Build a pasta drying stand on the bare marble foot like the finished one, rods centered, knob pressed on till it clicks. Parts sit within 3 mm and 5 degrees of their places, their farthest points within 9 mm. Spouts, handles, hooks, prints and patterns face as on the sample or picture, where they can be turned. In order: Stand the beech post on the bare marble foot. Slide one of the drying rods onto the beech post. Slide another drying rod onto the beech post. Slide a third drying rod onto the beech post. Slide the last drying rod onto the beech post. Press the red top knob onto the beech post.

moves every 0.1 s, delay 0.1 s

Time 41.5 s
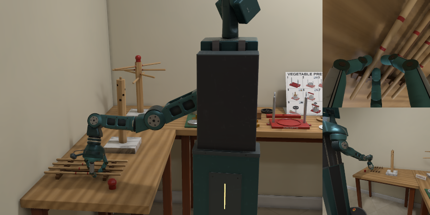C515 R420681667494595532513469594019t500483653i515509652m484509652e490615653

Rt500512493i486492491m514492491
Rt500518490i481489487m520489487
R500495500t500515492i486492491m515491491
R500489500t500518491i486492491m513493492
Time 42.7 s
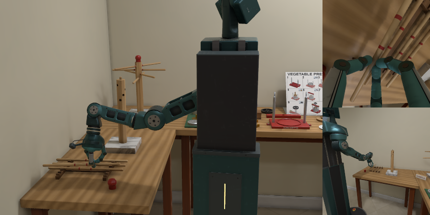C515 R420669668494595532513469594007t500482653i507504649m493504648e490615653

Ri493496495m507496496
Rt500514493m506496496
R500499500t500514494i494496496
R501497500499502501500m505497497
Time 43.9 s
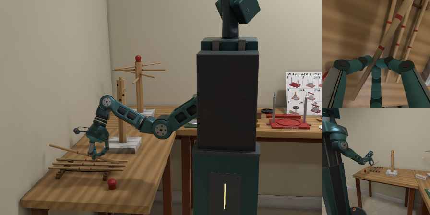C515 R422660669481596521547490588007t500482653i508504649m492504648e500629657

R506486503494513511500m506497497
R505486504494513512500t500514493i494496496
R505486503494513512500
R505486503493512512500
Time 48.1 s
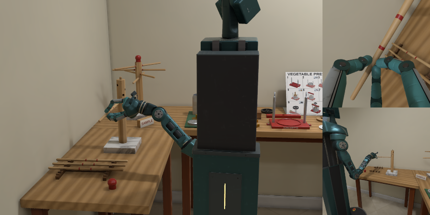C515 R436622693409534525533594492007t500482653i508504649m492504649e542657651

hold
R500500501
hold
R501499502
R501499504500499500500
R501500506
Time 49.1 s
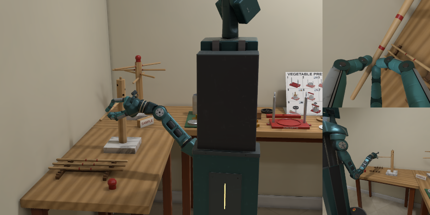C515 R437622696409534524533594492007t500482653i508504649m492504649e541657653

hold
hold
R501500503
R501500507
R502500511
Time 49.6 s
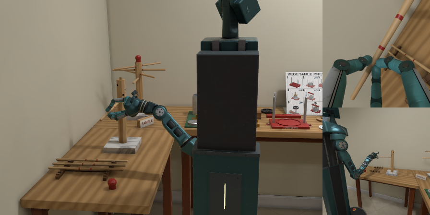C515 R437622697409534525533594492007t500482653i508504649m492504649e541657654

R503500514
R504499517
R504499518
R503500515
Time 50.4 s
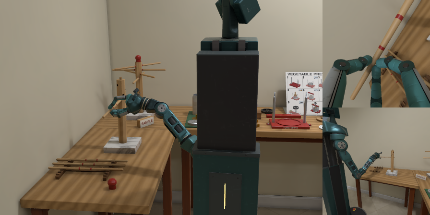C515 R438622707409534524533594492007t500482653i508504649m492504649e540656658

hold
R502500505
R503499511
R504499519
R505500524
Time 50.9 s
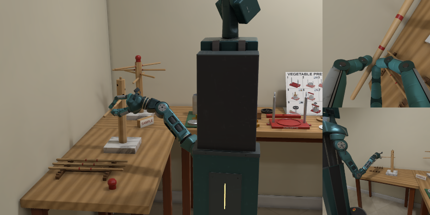C515 R440622713409534525533594492007t500482653i508504649m492504649e540655660

R506501528
R506500530
R506499531
R506499531
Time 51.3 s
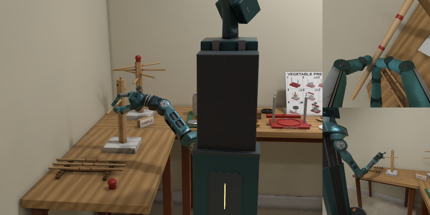C515 R441622724409534524533594492007t500482653i508504649m492504649e539652667

R507500531
R507501530
R507500528500499500500
R506499524
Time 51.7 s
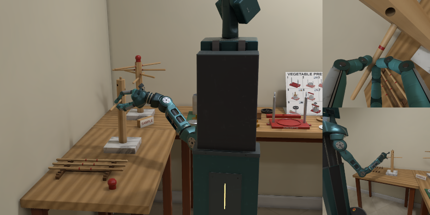C515 R444622737409534524533594492007t500482653i508504649m492504649e538649675

R504499519
R503500513
R501500507
hold
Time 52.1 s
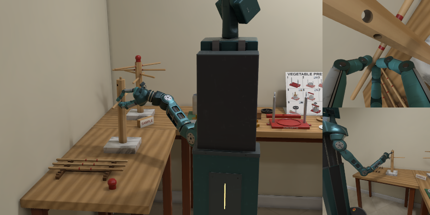C515 R445622743409534523533594492007t500482653i508504649m492504649e537646679

hold
hold
Rt500512494i496498497m504498497
Rt500505497i503502500m497502500
Rt500496499i511506503m489506503
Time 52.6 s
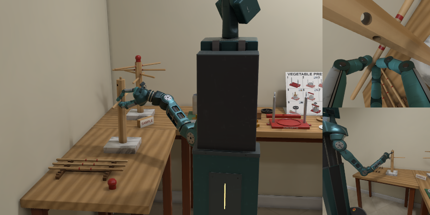C515 R445622743409534523533594492008t500482653i508505648m492505648e537646679

Rt500494500i513508504m487507504
Rt500492501m488507504
Rt500496501m494503502
R501500500500499500500t500499500
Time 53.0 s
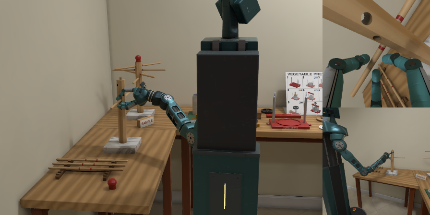C515 R445622743409534524533594492032t500475653i520512652m479512653e537646679

hold
R504498499
R510496497
R517495492501499499500
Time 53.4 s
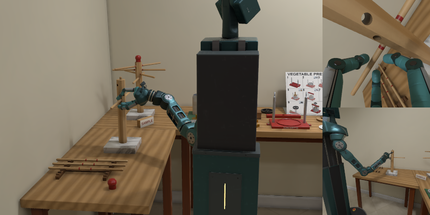C515 R447621743409534523533594492032t500476652i521512652m479512653e538647679

R522496487503497497500
R521500482506494494500
R515506478509491492500
R507510475510489490500
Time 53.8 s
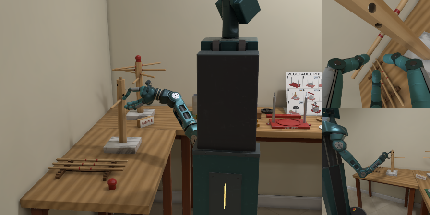C515 R456622734410540518541591506032t500476652i521512652m479512653e543650677

R502513475510488489500
R499514476509488488500
R496514477509488488500
R494513478509489488500
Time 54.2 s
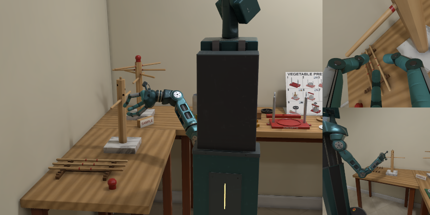C515 R455628724415552510553580527032t500476652i521512652m479512653e542650677

R492514478509489488500
R490515478509489488500
R488515479509489487500
R486514479509489487500
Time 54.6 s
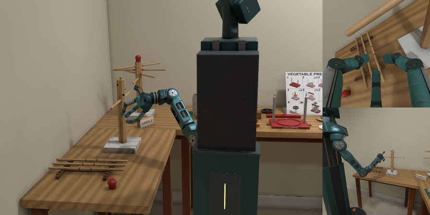C515 R452634715423564506560567544032t500476652i521512652m479512653e538648677

R485514479508489487500
R484515479508489487500
R483515480508489487500
R483514480508489487500
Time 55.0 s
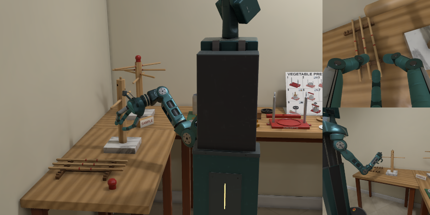C515 R445642705438578504562546563032t500476652i521512652m479512653e530645676

R482514480508489487500
R482515480508490487500
R482515480508490487500
R482515480508490487500
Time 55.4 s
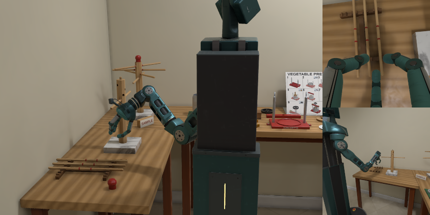C515 R438648697453588506558526577032t500476652i521512652m479512653e520640674

R481515481508490486500
R481516481508490486500
R482515481508490487500
R483515481509490487500
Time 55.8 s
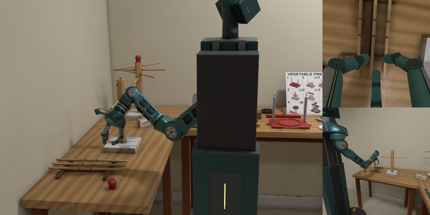C515 R432655690468594511550507586032t500476652i521512652m479512653e510633670

R484515482509489487500
R485516483508489487500
R486516483508489488500
R488515484509489489500
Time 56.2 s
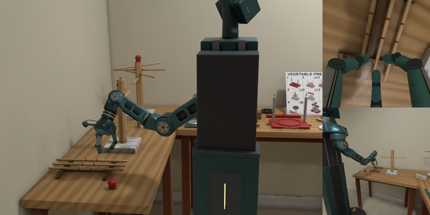C515 R426662682484597520535487593032t500476652i521512652m479512653e500625665

R490515485508489490500
R493515488507490491500
R495515491507491493500
R496514495505493495500
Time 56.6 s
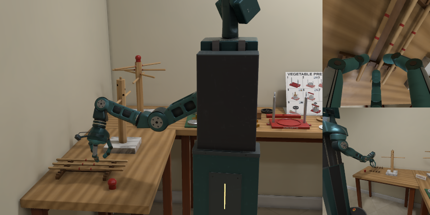C515 R423668677493595529518472594032t500476652i521512652m479512653e493618659

R498513498503495497500
R499508500
R500504500501499500500
R500501500
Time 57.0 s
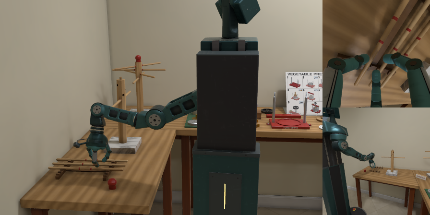C515 R422672677494595532513469594032t500476652i521512652m479512653e492616658

hold
hold
R500507503
R499515506499501500500
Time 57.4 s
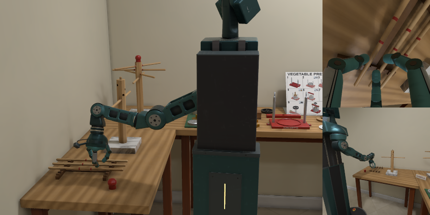C515 R422673677494594532513469594032t500476652i521512652m479512653e492616658

R499518507
R499517506
R499513505
R499509503
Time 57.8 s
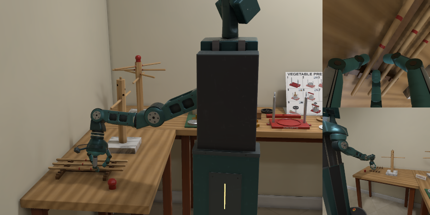C515 R422680680494595531514469594032t500476652i521512652m479512653e491613660

hold
R500501501
hold
hold
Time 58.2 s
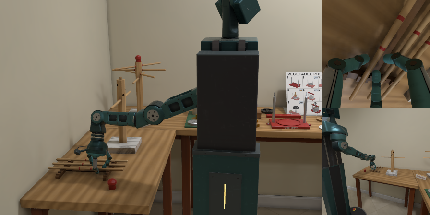C515 R422681680494595532514469594032t500476652i521512652m479512653e490612660

Rt500503500i498499500m503498500
Rt500505500i496498500m505497500
Rt500505500
Rt500505500i496498500m505497500
Rt500505500i496498500m505497500
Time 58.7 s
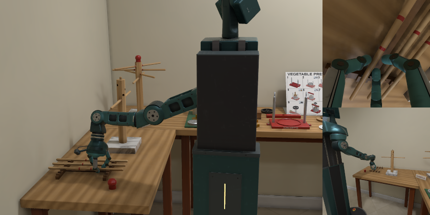C515 R422681680494595532514469594022t500481653i517510652m483510653e490612660

Rt500501500i496498500
Rt500505497i494496497m507496496
Rt500512493i486492491m515491490
R500499500t500516492i484491490m518490488
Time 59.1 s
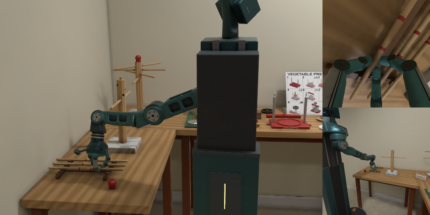C515 R422681680494595532514469594012t500483652i511506650m488507651e490612660

R500495500t500517492
R500491500t500521488i490493493m515491490
R500485500t500520489i487493491m516491488
R500480500t500519490i488493492m515491489
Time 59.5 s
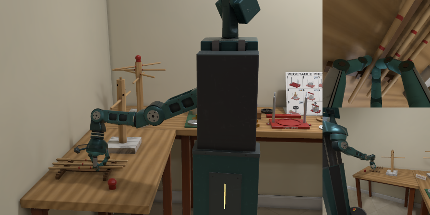C515 R421678680494595531513470594006t500482652i506504647m493504648e491613660

R501479500m514492490
R501482500
R500486500
R500490500
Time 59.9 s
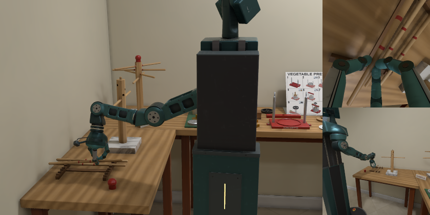C515 R422670680494595531514470594006t500482652i506503647m493504648e491613660

R500495500
hold
hold
R502498500499502501500
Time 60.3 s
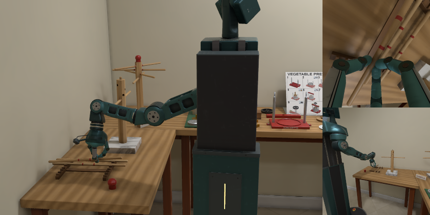C515 R422669680494595531514470594006t500482652i506503647m493504648e491613660

R504496501497504502500
R507495503494507504500
R510494504492510505500i490493493m513492492
R513493505491512506500
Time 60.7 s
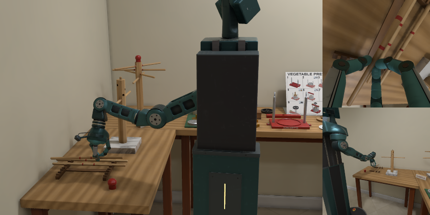C515 R424667681492597525524478594006t500482652i506503647m493504648e495619663

R514492506491513507500
R516490506490513508500
R517489505490513509500
R520488505490513509500
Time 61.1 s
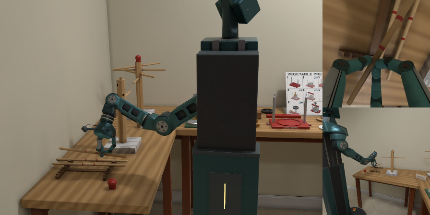C515 R430663683485598513543495590006t500482652i506504647m493504649e503629667

R522487505489512509500t500518491i491494494m512493492
R524485505489511508500
R527484505489511508500
R530482506488511509500
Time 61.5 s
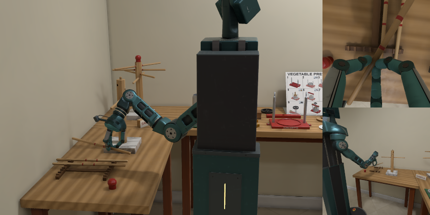C515 R440657685474597500558516580006t500482653i506504647m493504649e514637670

R532481506488511509500
R535478506488511509500
R537477506488510508500i492494494m511493493
R540475506487510509500
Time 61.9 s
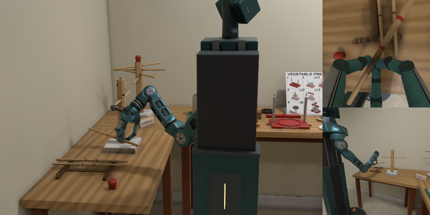C515 R454647688460591488566537565006t500482653i506504647m493504649e526644673

R541474506487510509500
R543473506488509509500t500517491m512493492
R544471507488509510500
R543470508489508511500
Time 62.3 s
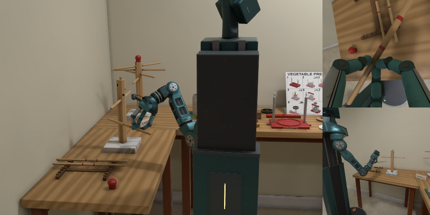C515 R472635691446581479567557547006t500482653i506504647m493504649e539649676

R541469510491506511500t500518491i491495494
R537468512494503512500
R531468515496501513500
R518474519499498511500
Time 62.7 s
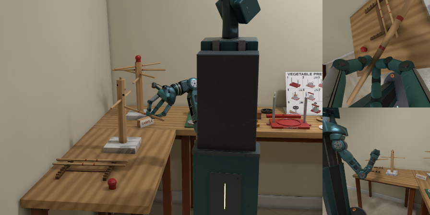C515 R488621696431568474558573537006t500482653i506504647m493504649e550649681

R505481521501497508500
R496490518
R493497513
R495500507
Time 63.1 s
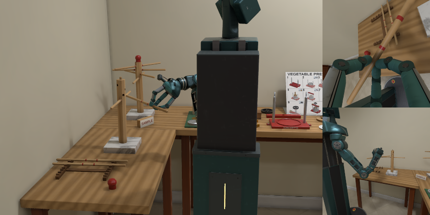C515 R487616703427563473552577538006t500482653i506504647m493504649e550646687

hold
hold
hold
R499500501500499501500
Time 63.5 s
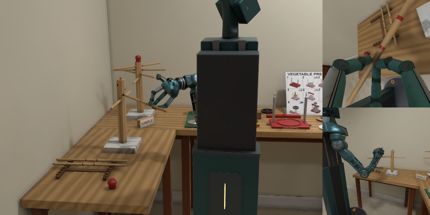C515 R487616703427563473552576538006t500482653i506504647m493504649e550645687

R498499503500498501500
R498499505
R497500505
R497500504
